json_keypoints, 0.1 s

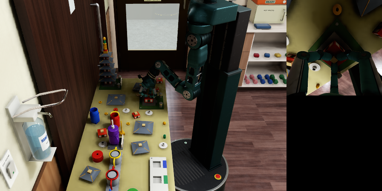R 226 -262 773, 1 -1 -100, -97 24 -1, 17, tips 0 -16 136, 14 8 136, -16 9 136. Base. Camera 951 1019 1808, -39 -72 -57, -88 48 -1
{"arm": {"points": [225.3, -261.3, 892.6, 244.1, -266.6, 772.7, 208.0, -257.5, 772.4], "thumb": [0.0, -16.1, 135.6], "index": [13.9, 8.0, 135.6], "middle": [-16.1, 9.3, 135.6]}, "base": [0.0, 0.0, 0.000]}

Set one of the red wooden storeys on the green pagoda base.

{"arm": {"points": [225.4, -261.4, 883.9, 236.8, -264.7, 764.0, 215.2, -259.3, 763.9], "thumb": [0.0, -1.1, 123.7], "index": [-8.1, -2.0, 116.6], "middle": [6.9, -4.2, 116.1]}}
